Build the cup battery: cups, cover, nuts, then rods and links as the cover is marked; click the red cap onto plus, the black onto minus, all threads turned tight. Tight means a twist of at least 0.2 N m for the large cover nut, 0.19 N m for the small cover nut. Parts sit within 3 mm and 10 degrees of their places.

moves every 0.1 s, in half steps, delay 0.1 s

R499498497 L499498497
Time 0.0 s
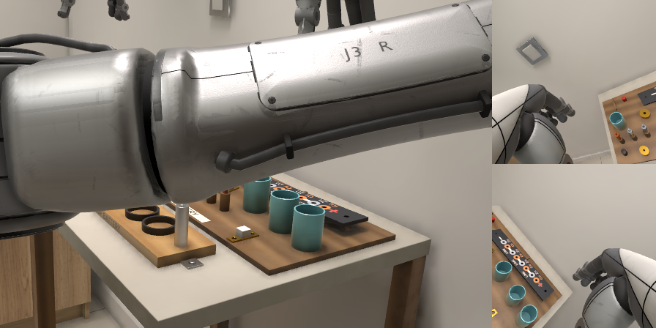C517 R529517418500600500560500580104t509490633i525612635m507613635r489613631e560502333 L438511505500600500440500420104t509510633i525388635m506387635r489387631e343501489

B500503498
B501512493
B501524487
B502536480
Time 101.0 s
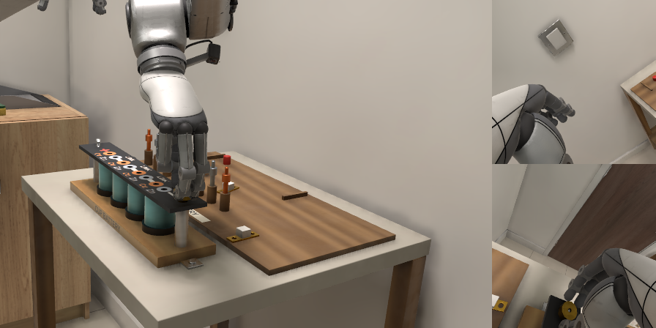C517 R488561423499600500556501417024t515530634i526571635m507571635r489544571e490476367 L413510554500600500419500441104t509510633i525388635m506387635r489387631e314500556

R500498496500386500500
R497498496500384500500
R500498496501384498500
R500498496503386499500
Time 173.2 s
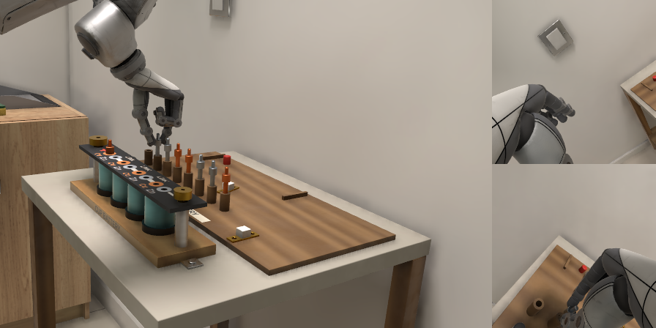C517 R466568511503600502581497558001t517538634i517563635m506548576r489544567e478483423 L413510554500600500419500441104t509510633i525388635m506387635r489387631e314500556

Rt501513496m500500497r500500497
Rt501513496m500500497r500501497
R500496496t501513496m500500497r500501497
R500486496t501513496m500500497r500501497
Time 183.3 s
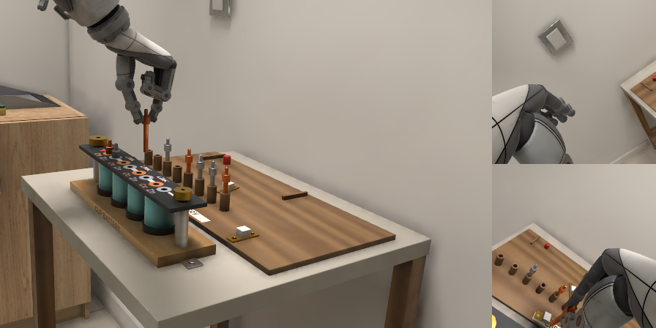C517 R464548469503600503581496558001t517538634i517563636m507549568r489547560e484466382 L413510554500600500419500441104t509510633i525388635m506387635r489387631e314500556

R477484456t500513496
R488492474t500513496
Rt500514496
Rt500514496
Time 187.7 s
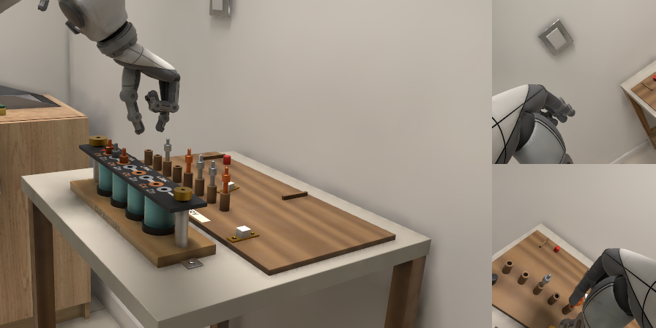C517 R468556490501600501581498558011t515531634i516570636m507547580r489544571e484473402 L413511554500600500419500441104t509510633i525388635m506387635r489387631e314500556

R522520570
R515520547
R507514521504500497500
R504504506
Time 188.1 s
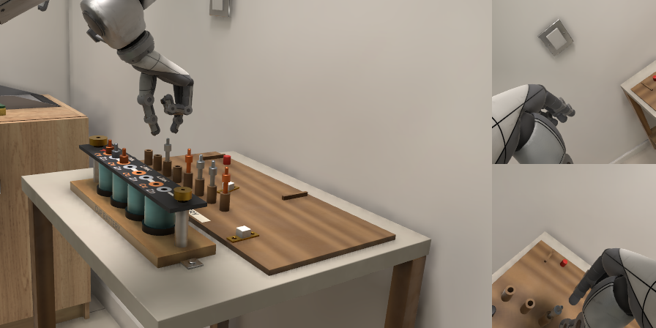C517 R471560501502600501581498558011t515531634i516570636m507547580r489544571e482478411 L413511554500600500419500441104t509510633i525388635m506387635r489387631e314500556

hold
hold
R501514503
R503530508
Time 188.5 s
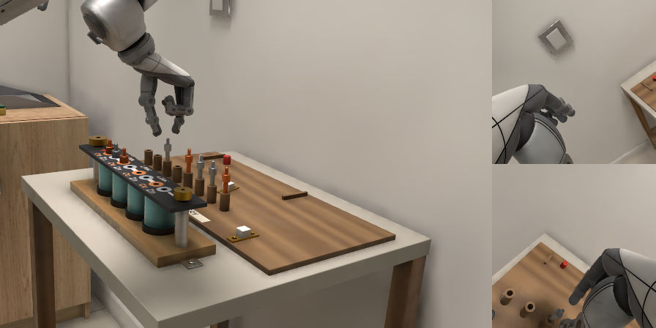C517 R471561502503600502581497558011t515531634i516570636m507547580r489544571e482478411 L413510554500600500419500441104t509510633i525388635m506387635r489387631e314500556

R501538507
R501534503
R499522497
hold
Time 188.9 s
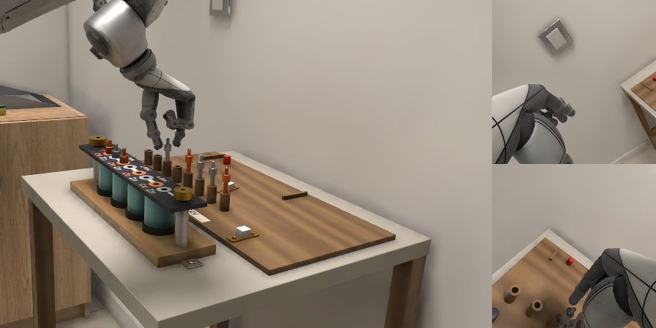C517 R472568503503600502581497558011t515531634i516570636m507547580r489544571e483482414 L413511554500600500419500441104t509510633i525388635m506387635r489387631e314500556

hold
Rt500502500i500496500
Rt501505500i501493500
Rt501505500i501493500
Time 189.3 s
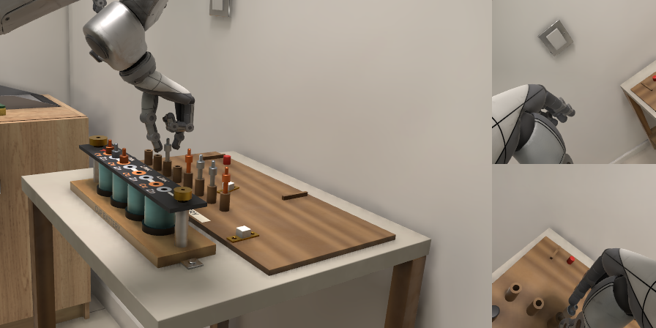C517 R472568503503600502581497558007t516533634i517566636m507547580r489544571e483482414 L413510554500600500419500441104t509510633i525388635m506387635r489387631e314500556

Rt501505500i501493500
Rt500502500i500496500
Rt500505498i501493497r500500499
Rt501511496i502488495m500500497r500500497
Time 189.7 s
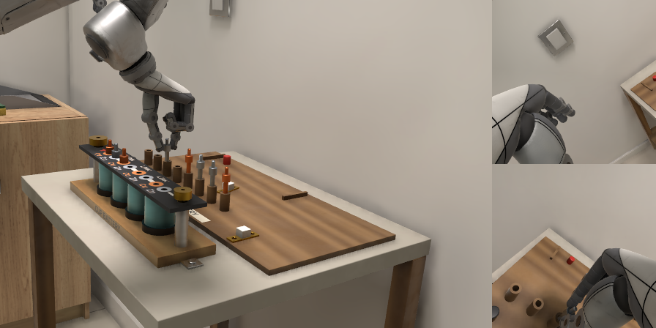C517 R472568503503600502581497558003t516535635i517562636m507547580r489544571e483482414 L413510554500600500419500441104t509510633i525388635m506387635r489387631e314500556

Rt502515495i503485494
Rt501515495m500500496r500500497
Rt501515496m500500497r500500497
Rt501514496m500500497r500500497
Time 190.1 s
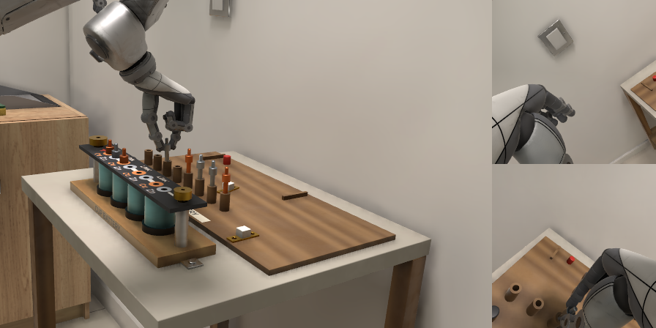C517 R472568503503600502581497558001t516537634i518561636m507547576r490544567e483482414 L413510554500600500419500441104t509510633i525388635m506387635r489387631e314500556

Rt501514496m500500497r500500497
Rt501514496m500500497r500501497
R499496497t501514496m500500497r500501497
R499486497t501514496m500500497r500501497
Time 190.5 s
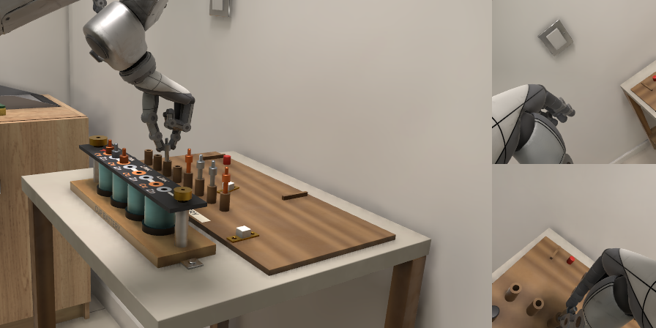C517 R472568503503600502581497558001t516537634i518561636m507547572r489545563e483482414 L413510554500600500419500441104t509510633i525388635m506387635r489387631e314500556

R499472497t502514495m500500497
R500456496
R499448493t502514495m500501498r499501499
R496454480
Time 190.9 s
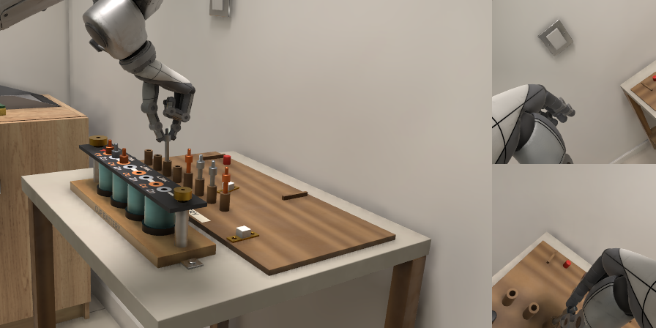C517 R472560502503600502581497558002t516537634i518561636m507548569r489545561e482478412 L413510554500600500419500441104t509510633i525388635m506387635r489387631e314500556

R494464462
R489470435
R487468416
R483470405
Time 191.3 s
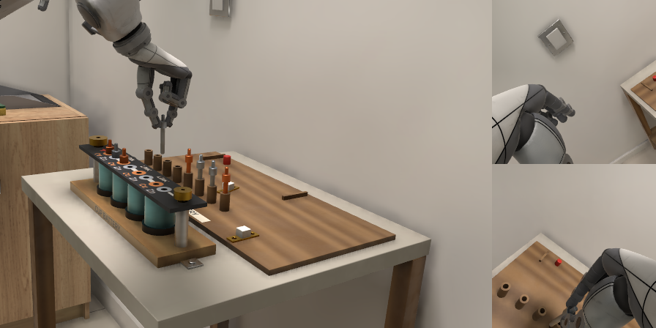C517 R470554491503600502581496558002t516537634i518561636m507548568r488546560e484473401 L413510554500600500419500441104t509510633i525388635m506387635r489387631e314500556

R482474403e503472424
R481474402e500472422
R481476402
R483476405
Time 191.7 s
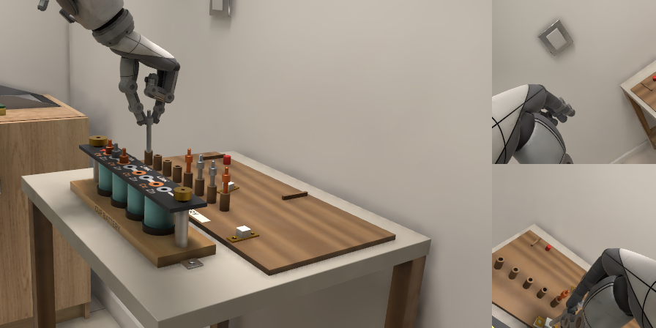C517 R466549472503600503581496558002t516537634i518561636m507548568r488546560e484467385 L413510554500600500419500441104t509510633i525388635m506387635r489387631e314500556

R486480413
R489484430
R490488451
R493494472
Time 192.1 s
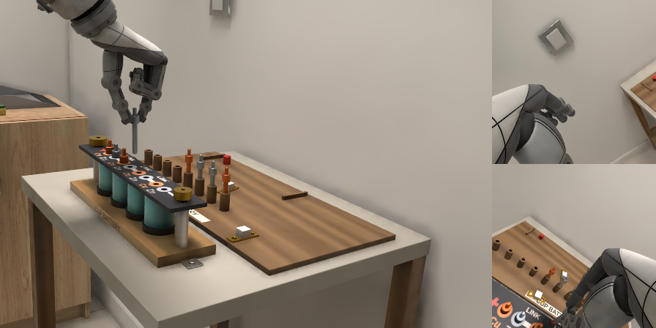C517 R464545458503600503581496558002t516537634i518561636m507548568r488546560e484466371 L413510554500600500419500441104t509510633i525388635m506387635r489387631e314500556

hold
hold
hold
hold
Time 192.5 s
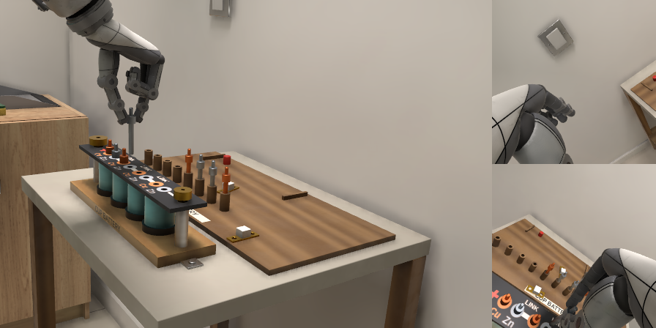C517 R464545457503600502581497558002t516537634i518561636m507548568r488546560e484466371 L413511554500600500419500441104t509510633i525388635m506387635r489387631e314500556

R499512497499502502500
R500524496498502504500
R500528496498500504500
R499522497
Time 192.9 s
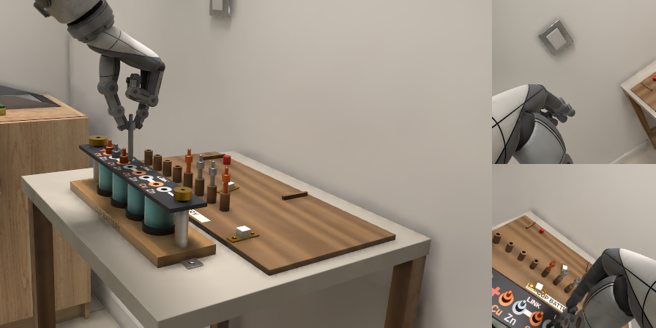C517 R464549457501600501582499558002t516537634i518561636m507548568r488546560e485467372 L413510554500600500419500441104t509510633i525388635m506387635r489387631e314500556

hold
R497502496500500500500
hold
hold
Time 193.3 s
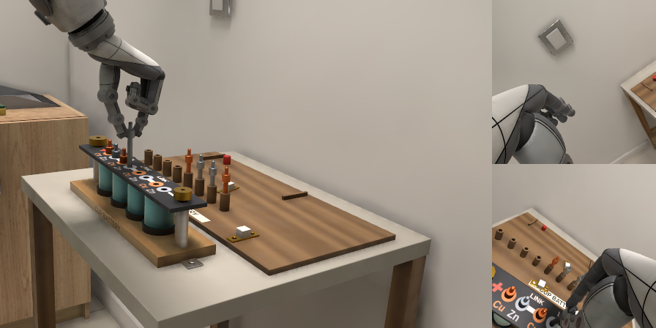C517 R464551456501600500582499558002t516537634i518561636m507548568r488546560e486468373 L413510554500600500419500441104t509510633i525388635m506387635r489387631e314500556

R501516498e502502510
R501532498
R499544497
R499544497
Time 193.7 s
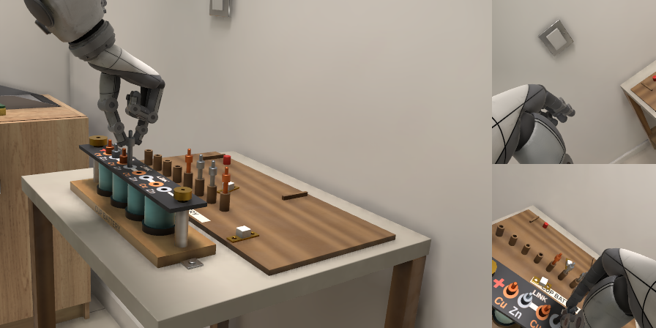C517 R464556457501600500582499558002t516537634i518561636m507548568r488546560e487470376 L413510554500600500419500441104t509510633i525388635m506387635r489387631e314500556

R499536497
R500526496t503511497i501490496
R500514496t501504499i500496499
Rt500499500i501500500
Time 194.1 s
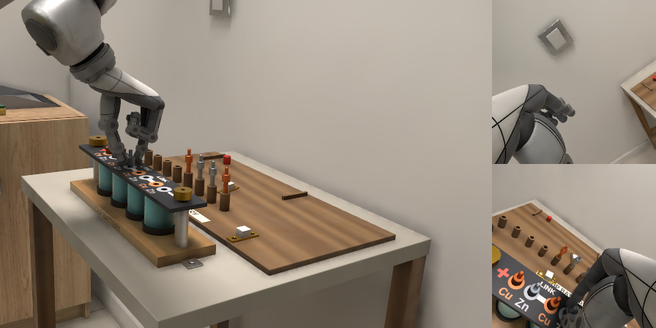C517 R464562457501600501582499558002t516536634i518562636m507548568r488546560e488473379 L413510554500600500419500441104t509510633i525388635m506387635r489387631e314500556

Ri500501500
R499498497
Rt500499500i500501500
Rt500497500i500503500
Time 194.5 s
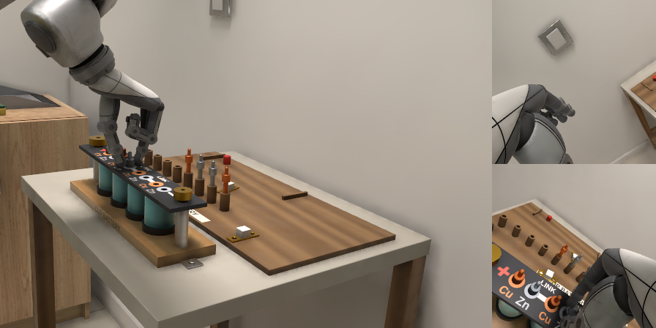C517 R464562456501600501582499558005t516535634i518563636m507548568r488546560e488472379 L413510554500600500419500441104t509510633i525388635m506387635r489387631e314500556

Rt499496500i499505500
Rm500500501r500500501
R499496497t500499500i499504500m500500502r500498505
R501484498t500501500i499502500m500499508r500499506
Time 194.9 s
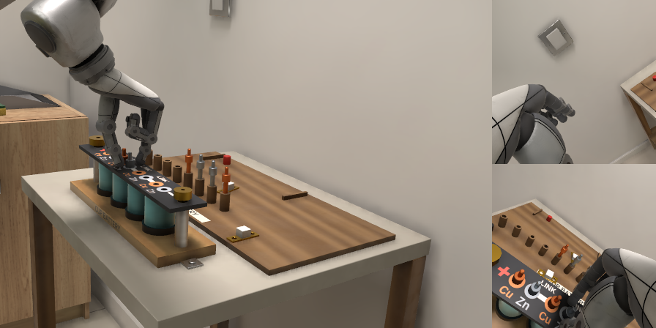C517 R464562456501600500582499558011t515531634i517568636m507548569r489545562e488472379 L413510554500600500419500441104t509510633i525388635m506387635r489387631e314500556

R500468500m500499505r501499506
R505458507m500497505r501499506
R514458518t500499500m500499504
R528472538501500498500e496494509
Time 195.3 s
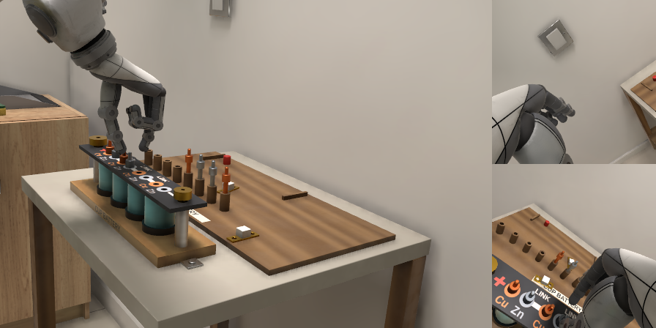C517 R465555459501600500582499558010t515532634i516570636m507545576r490543570e487470376 L413510554500600500419500441104t509510633i525388635m506387635r489387631e314500556

R541488558e500504529
R550504571m500501502e506516543
R553514574503500499500
R551522574m500501502
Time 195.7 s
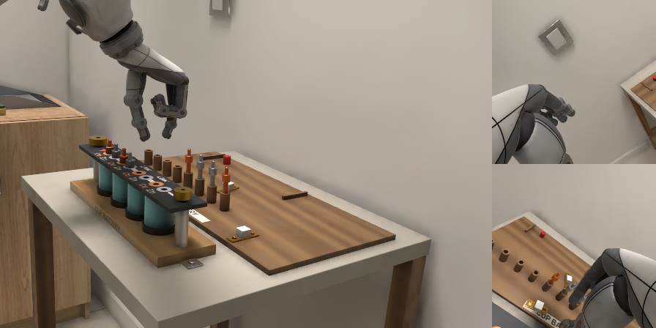C517 R474555472501600500582499558011t515531634i516570636m507546579r490543571e487472384 L413510554500600500419500441104t509510633i525388635m506387635r489387631e315500556

R547524567504500497500
R537522551
R526516535
R512508517
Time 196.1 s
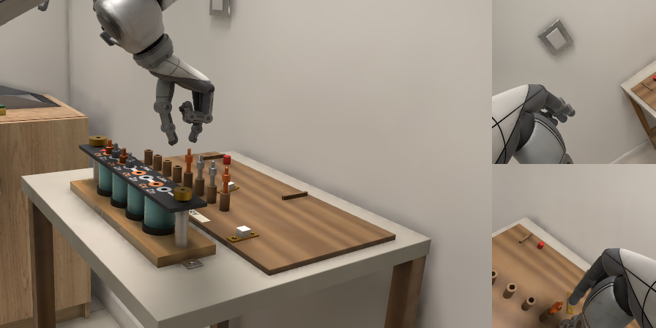C517 R482560484502600501582498558011t515531634i516570636m507547580r490543571e489477392 L413511554500600500419500441104t509510633i525388635m506387635r489387631e314500556

hold
hold
hold
R503514504
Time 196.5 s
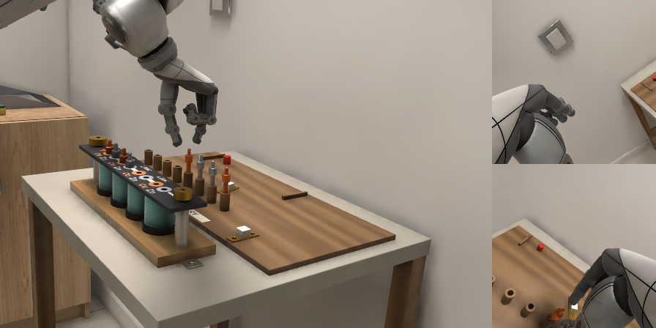C517 R483560485503600502581497558011t515531634i516570636m507547580r490543571e489478392 L413510554500600500419500441104t509510633i525388635m506387635r489387631e314500556

R505530509
R505540507
R502536501
R499522497
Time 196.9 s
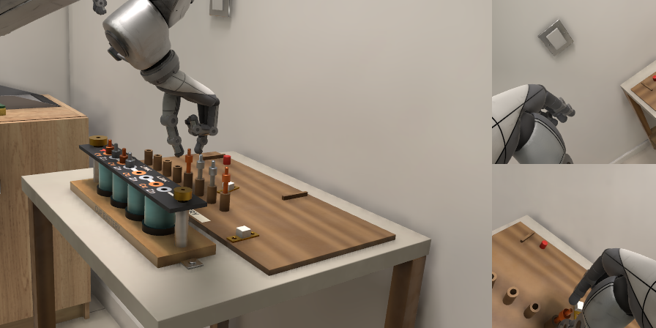C517 R484567487503600502581497558011t515531634i516570636m507547580r490543571e490482396 L413511554500600500419500441104t509510633i525388635m506387635r489387631e314500556

hold
hold
R499498497501500498500t500502500i500497500
Rt501505500i501494500
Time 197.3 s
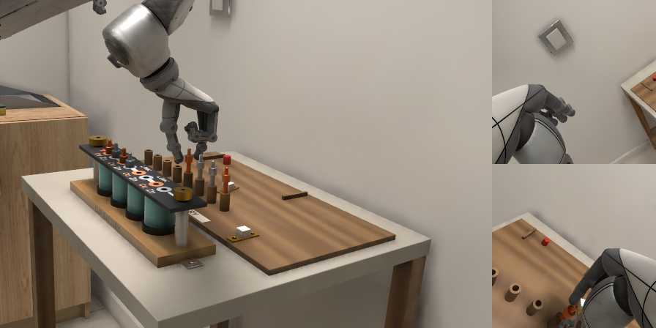C517 R483568487503600502581497558011t515531634i516569636m507547580r490543571e490482396 L413510554500600500419500441104t509510633i525388635m506387635r489387631e314500556

Ri501493500
Rt501504500i501493500
Rt500504500i500493499
Rt500502499i500496498
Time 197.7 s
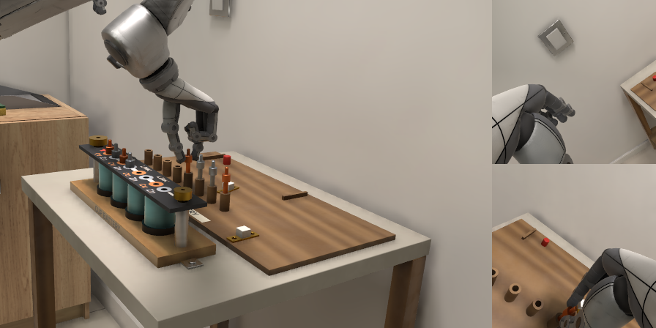C517 R484568487503600502581496558003t516535635i517562636m507547580r490543571e490482396 L413510554500600500419500441104t509510633i525388635m506387635r489387631e314500556

Rt500508498i501491497m500500498r500500499
Rt501514495i502487495m500500496r500500497
Rt501515495i502487495
Rt501515495i502486495m500500497r500500497
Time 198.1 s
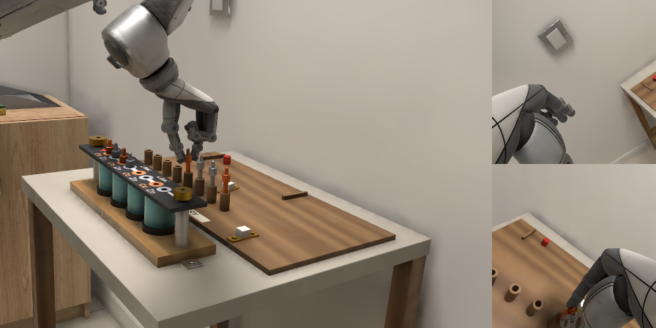C517 R484568487503600502581496558002t516536634i517561635m507547577r490543568e490482396 L413510554500600500419500441104t509510633i525388635m506387635r489387631e314500556

Rt501514496m500500497r500500497
Rt501514496m500500497r500500497
Rt501514496i503485495m500500497r500500497
R500496496t501514496m500500497r500501497
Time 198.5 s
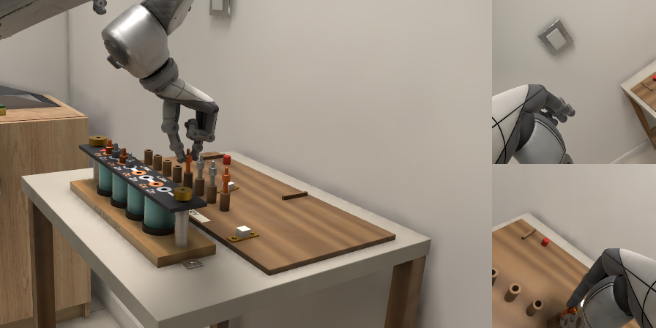C517 R484568487503600502581496558002t516536634i517561636m507547573r490544565e490482396 L413510554500600500419500441104t509510633i525388635m506387635r489387631e314500556

R500486496t501514496m500500497r500501497
R499472497t501514495m500500497
R499456497t501515495m500500497r500501498e491478491
R498448495t501515495m500501498
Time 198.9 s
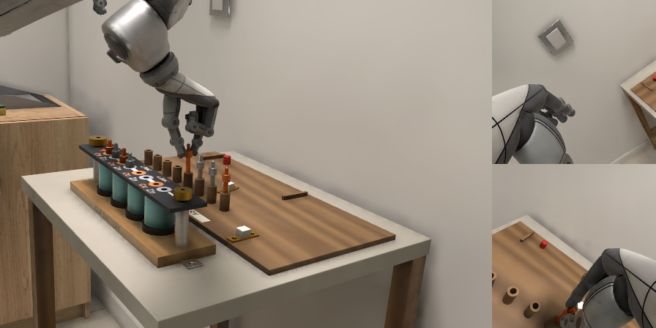C517 R484563486503600502581496558002t516536634i519561636m507548569r490545561e489480395 L413510554500600500419500441104t509510633i525388635m506387635r489387631e314500556

R492450480t501514495m500501498r499502499
R483460461t501514495
R473464436t501514495
R467466417t501514496
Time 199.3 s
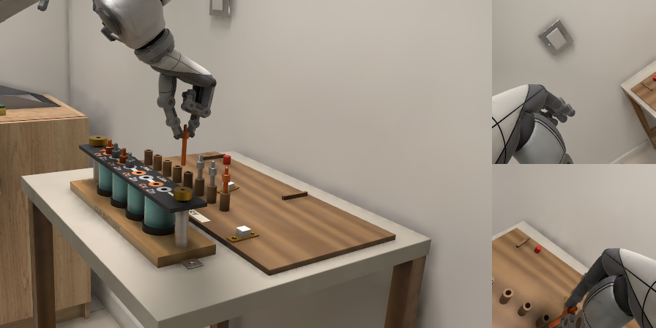C517 R481555480503600502581496558002t516537634i519561636m507549567r489547560e488474387 L413511554500600500419500441104t509510633i525388635m506387635r489387631e314500556

R463466407
R460468403e489474421
R461470406e486476422
R464474414e486484427
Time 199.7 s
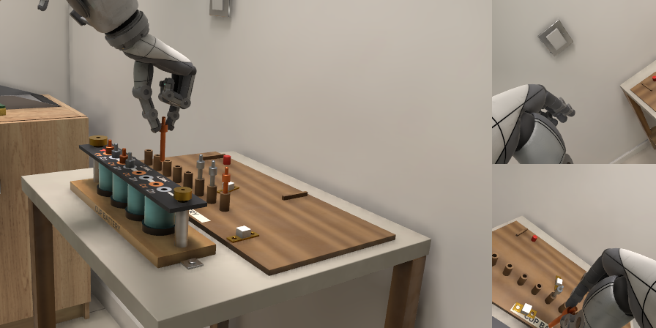C517 R473548461504600503581495558002t516536634i519561636m507549567r489547560e486469370 L413510554500600500419500441104t509510633i525388635m506387635r489387631e314500556

R471480431e489492439
R480486448e491496458
R489492472
hold
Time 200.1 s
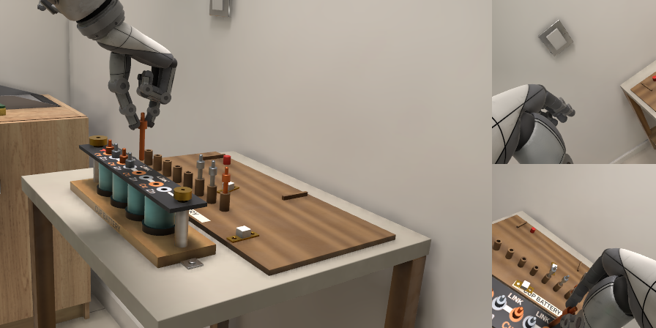C517 R469545450504600503581496558002t516536634i519561636m507549567r489547560e484467361 L413510554500600500419500441104t509510633i525388635m506387635r489387631e314500556

hold
hold
R498512495
R496524494503500499500
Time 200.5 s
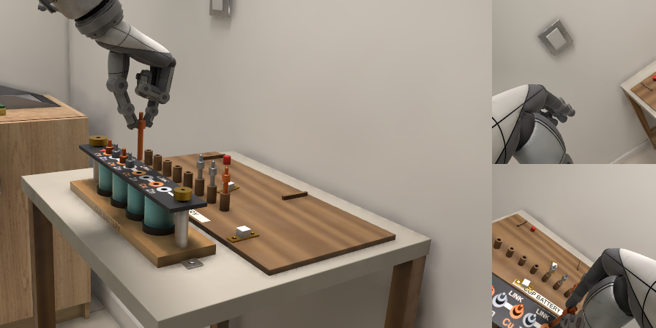C517 R469546450503600502581496558002t516536634i519561636m507549567r489547560e484467361 L413510554500600500419500441104t509510633i525388635m506387635r489387631e314500556

R498528495
R499522497
R499512497
hold
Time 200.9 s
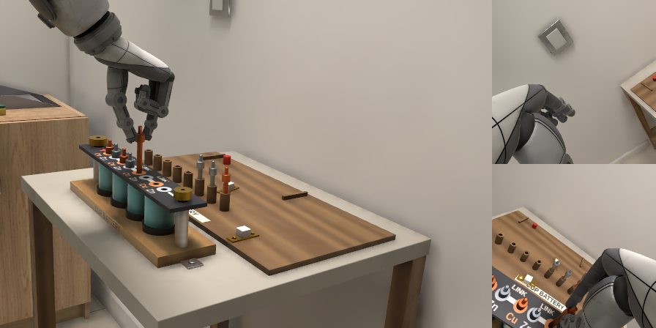C517 R469551450504600503581495558002t516536634i519561636m507549567r489547560e486469363 L413510554500600500419500441104t509510633i525388635m506387635r489387631e314500556

hold
hold
R499514497
R499532497
R499544497
